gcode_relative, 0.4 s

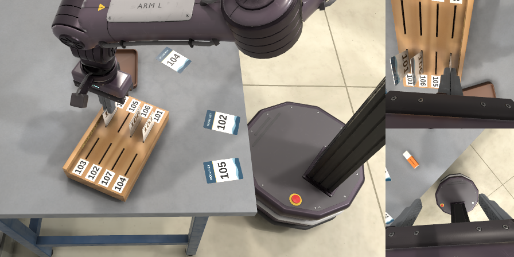R 372 56 210, 0 0 -100, 0 -100 0, 110. L 399 581 85, 0 0 -100, 96 28 0, 0. Camera 4 845 798, 27 -42 -87, -78 -63 6

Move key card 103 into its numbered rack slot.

T2 G91 G1 X-1.2 Y2.1 Z40.0
